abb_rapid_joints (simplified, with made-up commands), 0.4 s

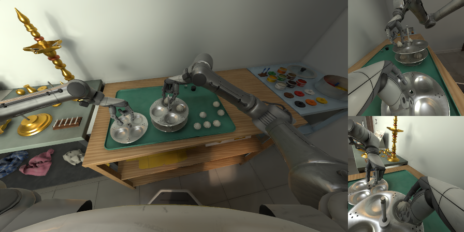R joints 55 33 -43 112 70 -72 36, 581 44 124, -30 27 -91, 67 74 0, 15, tips 15 30 134, 17 73 135, 7 48 70, -11 45 62. L joints 40 79 -46 122 112 -52 -10, 487 255 56, -34 -23 -91, -55 84 -1, 22, tips 14 -24 134, 16 -78 135, 7 -47 80, -11 -44 71. Torso joints 642. Camera 132 3 535, 63 1 -77, 2 -100 0
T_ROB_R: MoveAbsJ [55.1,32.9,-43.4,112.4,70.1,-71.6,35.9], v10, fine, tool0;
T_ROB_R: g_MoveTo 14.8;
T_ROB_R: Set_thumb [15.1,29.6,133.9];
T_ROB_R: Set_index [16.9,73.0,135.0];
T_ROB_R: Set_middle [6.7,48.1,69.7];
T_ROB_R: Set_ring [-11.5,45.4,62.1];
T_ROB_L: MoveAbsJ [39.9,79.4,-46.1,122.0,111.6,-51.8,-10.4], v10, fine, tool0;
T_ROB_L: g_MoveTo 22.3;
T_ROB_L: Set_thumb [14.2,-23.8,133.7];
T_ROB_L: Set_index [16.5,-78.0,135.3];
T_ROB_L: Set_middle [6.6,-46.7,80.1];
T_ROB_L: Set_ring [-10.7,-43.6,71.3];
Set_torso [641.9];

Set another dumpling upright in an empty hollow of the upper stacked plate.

T_ROB_R: MoveAbsJ [54.7,32.8,-43.7,112.1,70.1,-71.3,35.1], v20, fine, tool0;
T_ROB_R: g_MoveTo 16.2;
T_ROB_R: Set_thumb [15.1,28.5,133.9];
T_ROB_R: Set_index [16.8,74.1,135.0];
T_ROB_R: Set_middle [6.7,48.2,69.6];
T_ROB_R: Set_ring [-11.5,45.5,62.2];
T_ROB_L: g_MoveTo 22.6;
T_ROB_L: Set_thumb [14.5,-23.9,133.7];
T_ROB_L: Set_index [16.4,-77.5,135.3];
T_ROB_L: Set_middle [6.6,-46.8,80.3];
T_ROB_L: Set_ring [-10.7,-43.5,71.4];
